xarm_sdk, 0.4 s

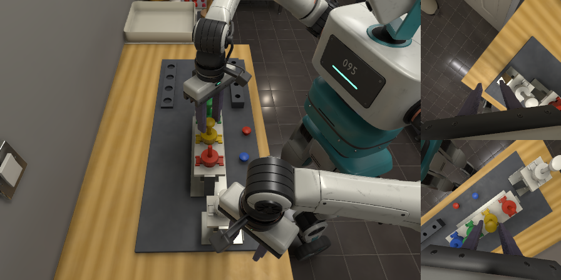R 506 -59 217, 0 -1 -100, 90 43 0, 45. L 548 268 195, 0 0 -100, 47 -88 0, 50. Base. Camera 691 401 777, -23 -57 -79, -93 36 2
right.set_servo_cartesian([505.7, -59.0, 216.8, -179.9, 0.3, 115.2])
right.set_gripper_position(296)
left.set_servo_cartesian([547.8, 267.9, 195.4, -180.0, 0.2, 28.0])
left.set_gripper_position(332)
base.move(0.0, 0.0, 0.0)

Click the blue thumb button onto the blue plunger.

right.set_servo_cartesian([475.0, -51.2, 243.0, -180.0, 0.2, 119.4])
right.set_gripper_position(322)
left.set_servo_cartesian([547.9, 267.8, 195.3, -180.0, 0.2, 28.0])
